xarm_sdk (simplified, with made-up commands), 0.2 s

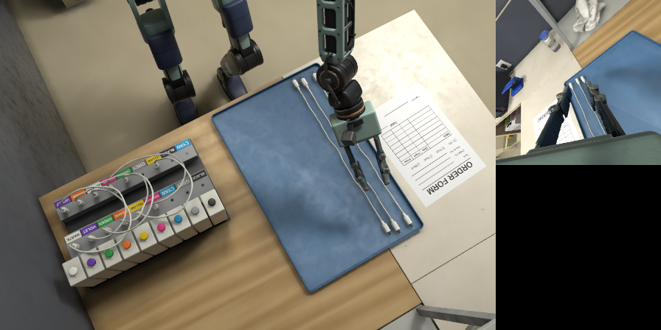R 744 153 149, 76 7 -65, -20 -92 -33, 36. Base. Camera 827 -225 1160, -23 12 -96, 45 89 0
arm.set_servo_cartesian([744.1, 153.4, 148.9, -153.1, -43.5, -31.3])
arm.set_gripper_position(219)
base.move(0.0, 0.0, 0.0)

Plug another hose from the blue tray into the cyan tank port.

arm.set_servo_cartesian([777.6, 153.3, 133.9, -158.1, -51.1, -24.1])
base.move(0.0, 0.1, 0.0)
